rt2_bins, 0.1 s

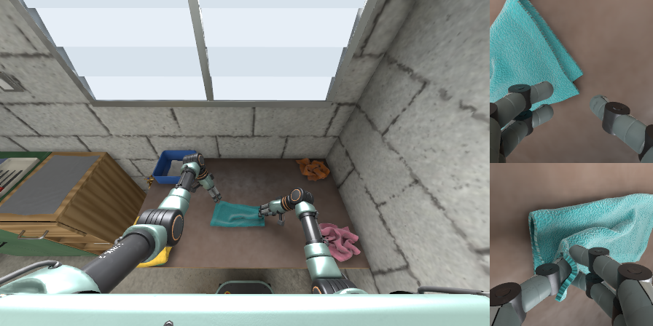R 450 -85 56, 6 59 -81, -2 81 59, 0, tips 0 -7 146, 12 6 148, -12 2 147. L 539 156 67, -20 -27 -94, 73 60 -33, 32, tips 0 25 145, 12 -24 146, -12 -24 146. Base. Head 0 50. Camera 130 0 826, 64 0 -77, 0 -100 0

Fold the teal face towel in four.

0 127 131 128 128 128 128 255 128 128 128 128 128 128 128 128 128 127 131 128 128 128 128 189 128 128 128 128 128 128 128 128 128 129 125 128 128 128
